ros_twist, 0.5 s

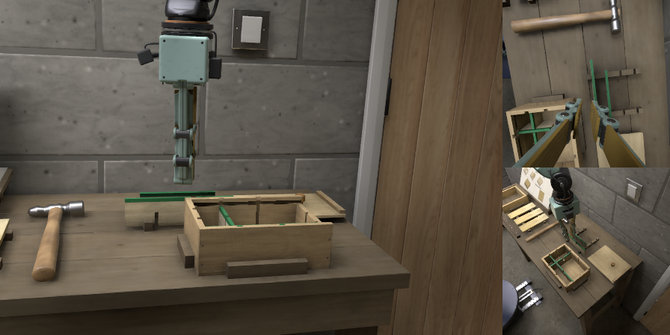R 680 -374 121, -1 -1 -100, 97 -26 -1, 19. Camera -332 -217 389, 93 -26 -25, -26 -97 6

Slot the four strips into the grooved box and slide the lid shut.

twist: {linear: {x: 0.040, y: 0.019, z: -0.050}, angular: {x: 0.00, y: -0.01, z: 0.43}}
gripper: {position: 0.019}
